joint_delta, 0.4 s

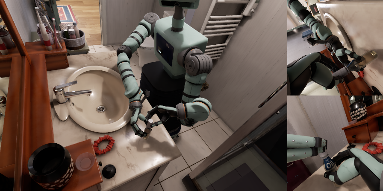R joints 87 -9 -77 58 -154 14 -65, 411 387 49, -39 84 -37, 90 43 1, 21, tips 18 22 104, 21 55 105, 7 56 105. L joints 16 17 56 139 116 -121 -57, 406 387 119, 88 20 -42, -22 97 -1, 12, tips 12 -25 104, 17 -50 105, 7 -50 106. Torso joints 175. Camera 651 662 632, -40 -58 -71, -89 44 14

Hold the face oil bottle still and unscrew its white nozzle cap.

R502496492488511494502485t500536482i496483493m498482492 L499502501499502501501504t500503500i500498500m500498500
